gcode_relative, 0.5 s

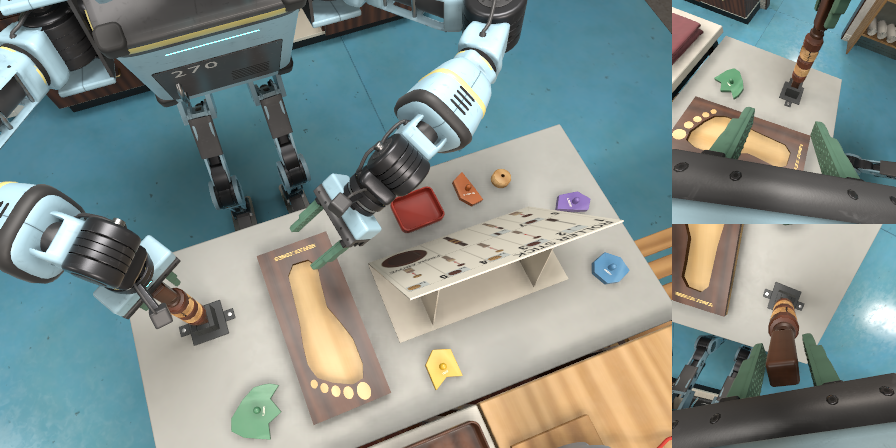R 540 -208 294, 0 0 -100, 56 -83 0, 42. L 545 45 304, 13 -75 -64, -99 -17 0, 66. Base. Camera 804 3 1052, -35 12 -93, 34 94 0

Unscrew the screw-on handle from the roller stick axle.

T1 G91 G1 X0.6 Y0.5 Z-0.1 A-0.4 B-0.1 C-27.3 S42.2
